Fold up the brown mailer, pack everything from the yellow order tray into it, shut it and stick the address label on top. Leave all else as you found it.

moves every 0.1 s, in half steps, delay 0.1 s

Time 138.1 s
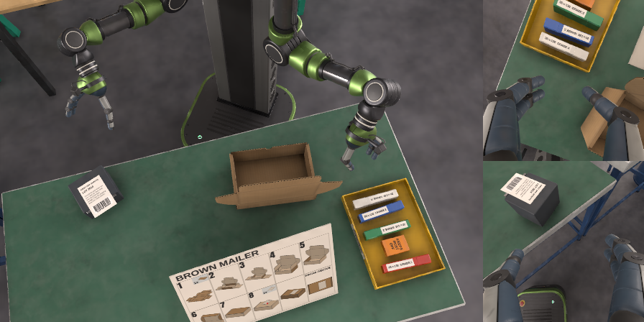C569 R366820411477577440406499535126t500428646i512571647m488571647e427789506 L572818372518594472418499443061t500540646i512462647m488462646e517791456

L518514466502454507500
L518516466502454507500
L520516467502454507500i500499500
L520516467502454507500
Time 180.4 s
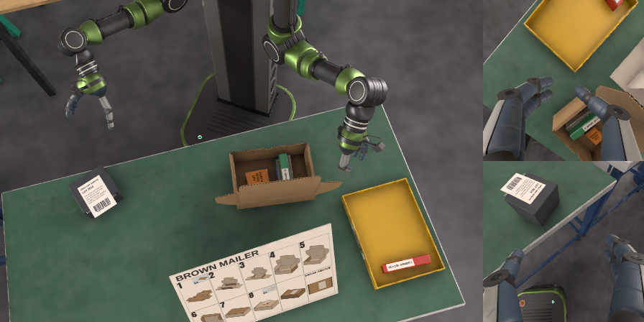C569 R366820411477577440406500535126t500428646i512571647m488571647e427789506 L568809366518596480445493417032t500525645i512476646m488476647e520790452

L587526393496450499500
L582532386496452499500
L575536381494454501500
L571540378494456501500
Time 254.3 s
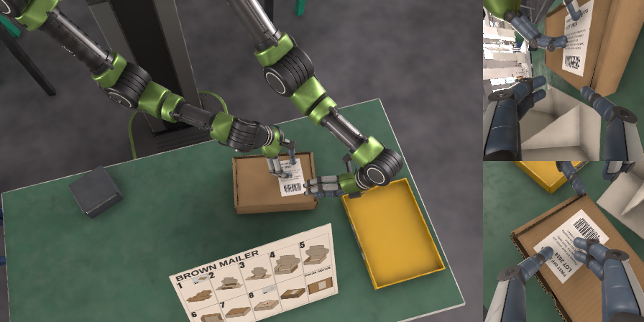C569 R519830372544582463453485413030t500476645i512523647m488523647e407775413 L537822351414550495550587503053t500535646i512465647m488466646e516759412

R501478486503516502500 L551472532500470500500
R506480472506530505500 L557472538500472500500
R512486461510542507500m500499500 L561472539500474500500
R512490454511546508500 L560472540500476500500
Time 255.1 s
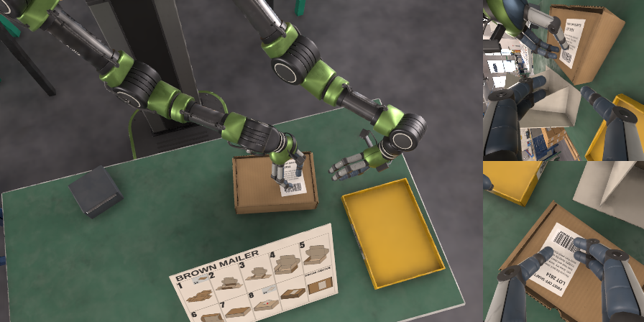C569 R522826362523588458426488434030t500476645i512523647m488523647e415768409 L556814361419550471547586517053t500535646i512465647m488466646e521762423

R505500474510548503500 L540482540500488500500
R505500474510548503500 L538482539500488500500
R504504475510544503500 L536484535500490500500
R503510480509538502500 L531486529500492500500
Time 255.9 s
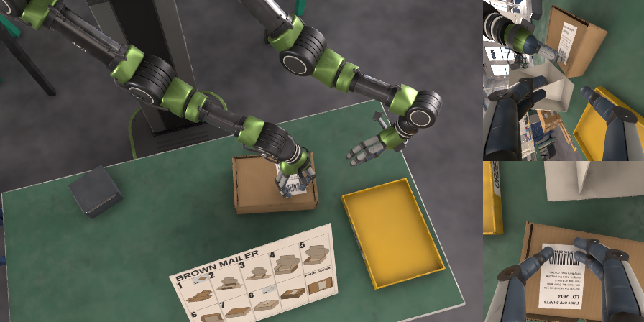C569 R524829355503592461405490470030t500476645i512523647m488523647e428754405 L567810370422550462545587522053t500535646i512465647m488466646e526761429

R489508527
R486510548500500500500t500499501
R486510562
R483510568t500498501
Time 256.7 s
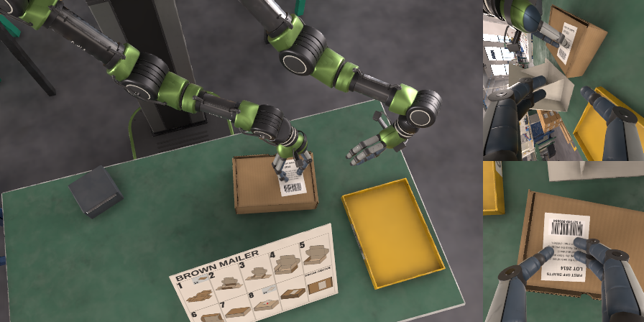C569 R521830370504592461405491470030t500476645i512523647m488523647e421765414 L567810370422550462545587522053t500535646i512465647m488466646e526761429

R485512556
hold
hold
hold
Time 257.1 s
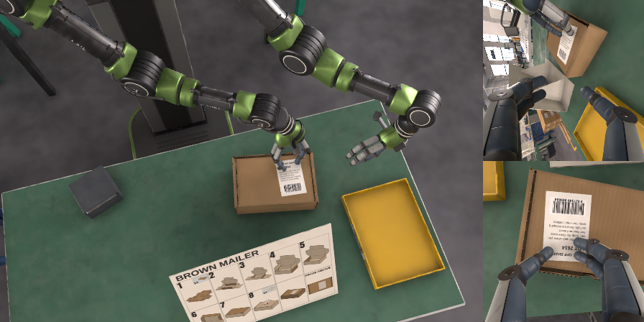C569 R520830376504592461405491470030t500476646i512523647m488523647e419768417 L567810370422550462545587522053t500535646i512465647m488466646e526761429

hold
R484480505t500491500i500505500m500506500
R469452504t500481500i500514500m500516500
R439428501t500472498i500520499m500523499
R407422497t500484499m500516499
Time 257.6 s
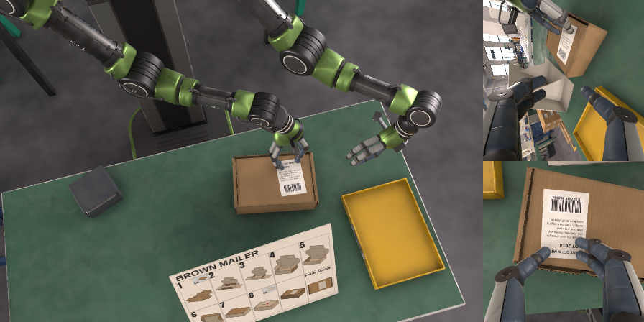C569 R519828377503592461405491470044t500468646i512528647m488529647e417769418 L567810370422550462545587522053t500535646i512465647m488466646e526761429

R380432496497500500500t500495500i500509500m500508500
R367442497493500500500t500502501
R360456502487500500500
R358466505482500501500t500502500
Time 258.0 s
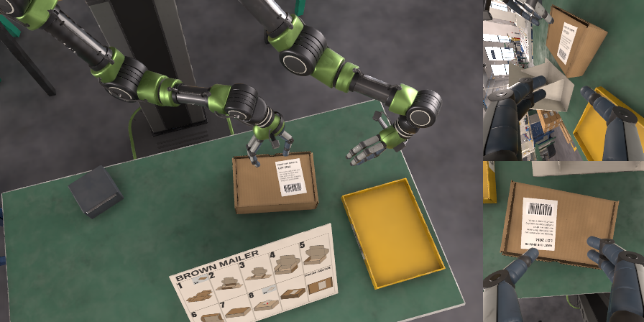C569 R503816376504592460405491470074t500453645i512544647m488545647e402779420 L567810370422550462545587522053t500535646i512465647m488466646e526761429

R357474507479500501500t500501500
R358476505479500501500
R359482503480502500500
R362486503482502501500
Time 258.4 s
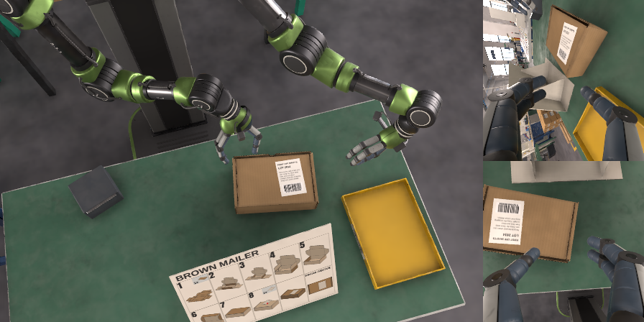C569 R477811377505586450405488471073t500454646i512544647m488545647e378789428 L567810370422550462545587522053t500535646i512465647m488466646e526761429

R363492501483502499500
R373494501483500499500
R407496500487500500500
hold
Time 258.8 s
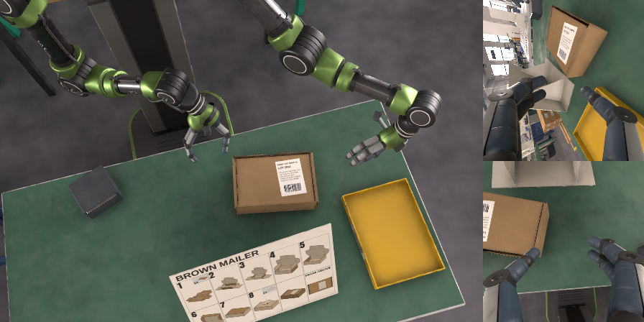C569 R458810377505582443405487472073t500455646i512544647m488545647e363791433 L567810370422550462545587522053t500535646i512465647m488466646e526761429

hold
hold
hold
hold
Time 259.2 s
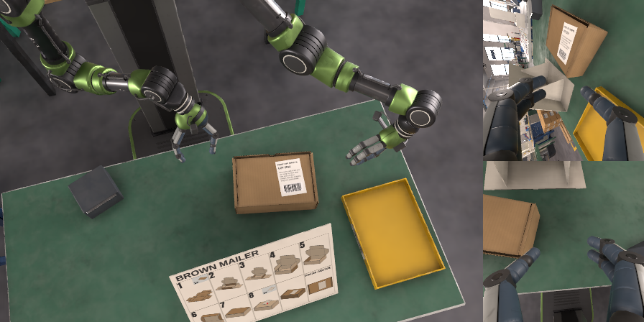C569 R452809376505580440405485473073t500455646i512544647m488545647e357791435 L567810370422550462545587522053t500535646i512465647m488466646e527761429

hold
hold
hold
hold
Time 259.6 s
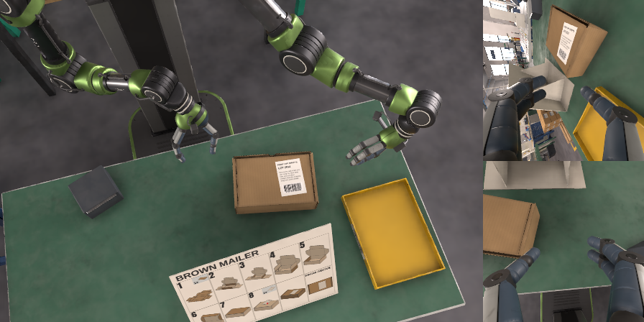C569 R452809376504580440405485473073t500455646i512544647m488545647e357791435 L567810370422550462545587522053t500535646i512465647m488466646e526761429

hold
hold
R496498502
hold
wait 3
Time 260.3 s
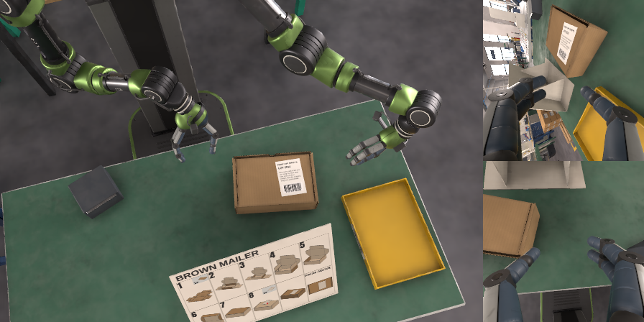C569 R452809376504580440405485473073t500455646i512544647m488545647e357791435 L567810370422550462545587522053t500535646i512465647m488466646e527761429

hold
hold
hold
hold
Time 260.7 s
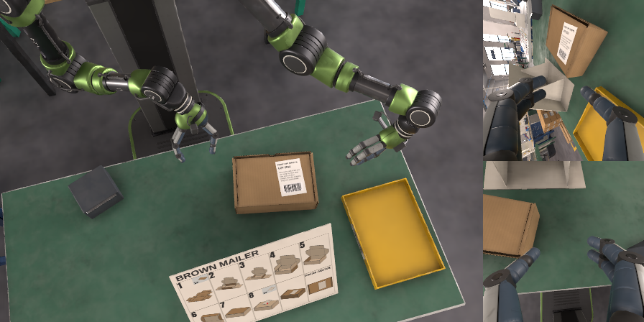C569 R452809376504580440405485473073t500455646i512544647m488545647e357791435 L567810370422550462545587522053t500535646i512465647m488466646e527761429

done
